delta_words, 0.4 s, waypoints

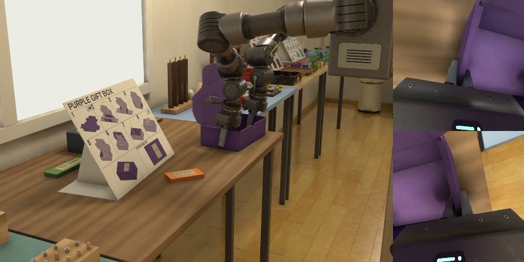R 214 513 1874, -18 98 10, 52 0 86, 13. L 94 520 1673, -18 98 11, 52 0 86, 9. Base. Camera 546, 0 27 96, 100 0 0

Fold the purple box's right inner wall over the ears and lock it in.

R down 2 tipaway 0 close 6 L down 2 near 1 tipaway 0 close 3 B500500500
